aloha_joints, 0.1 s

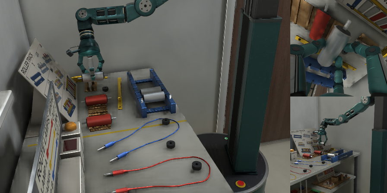R joints -7 53 36 40 -94 82, 610 136 122, 0 0 -100, 27 -96 0, 37, tips 0 -40 153, 18 10 148, -18 10 148. Torso joints 659. Base. Camera 277 1278 603, 8 -88 -46, -100 -7 -5
[-0.123, 0.920, 0.625, 0.692, -1.648, 1.435, 0.25, 0.000, -0.040, 0.153, 0.018, 0.010, 0.148, -0.018, 0.010, 0.148, 0.659, 0.000, 0.000, 0.000]

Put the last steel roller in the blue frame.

[-0.123, 0.926, 0.600, 0.691, -1.634, 1.423, 0.15, 0.000, -0.017, 0.146, 0.010, 0.005, 0.144, -0.009, 0.005, 0.144, 0.683, 0.000, 0.000, 0.000]
